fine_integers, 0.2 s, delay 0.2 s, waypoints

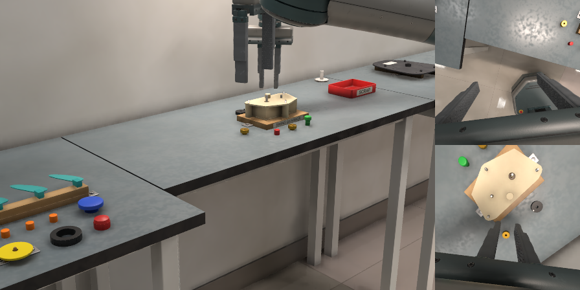R 711 -212 82, 0 0 -100, 97 26 0, 31. L 559 259 229, 0 0 -100, 0 -100 0, 128. Camera 91 1384 491, 42 -85 -33, -90 -44 -1
71053,-21152,8243,19117,24880,-27,3059,55900,25851,22921,-31402,-8,27,12800

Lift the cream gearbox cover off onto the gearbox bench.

68900,-14741,8372,26144,17384,58,3059,55931,25886,22932,-31403,-6,9,12800
